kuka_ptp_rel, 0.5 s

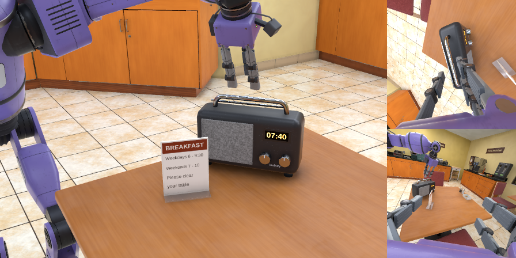R joints 47 60 10 131 -82 48 -15, 541 -73 319, 41 90 -15, 91 -42 -2, 128. L joints -52 123 93 80 -91 112 51, 536 513 254, -23 32 -92, 57 -72 -39, 36. Torso joints 312. Camera 1328 -63 553, -80 44 -41, 49 87 -3

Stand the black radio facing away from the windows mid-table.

R: PTP_REL {A1 0.04, A2 -0.02, A3 -0.06, A4 -0.07, A5 -0.01, A6 0.01, A7 -0.03}
L: PTP_REL {A1 0.11, A2 4.61, A3 -1.92, A4 -5.92, A5 -0.66, A6 2.61, A7 -0.30}
